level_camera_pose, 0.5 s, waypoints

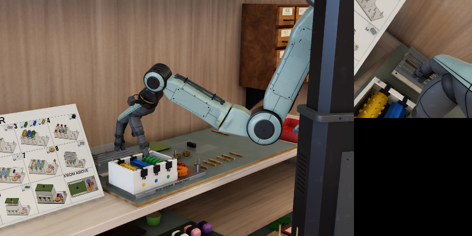R -139 460 1450, 6 100 -6, -69 9 72, 115, tips 20 -11 148, 30 124 150, 8 123 150, -13 49 80. Base. Camera 579, 0 24 97, 100 -1 0
R465615612506600494431509572115t500500500i500500500m500500500r500500500 B500500500

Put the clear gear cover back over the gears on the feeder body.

R466613613t499502500i501500500m500502500
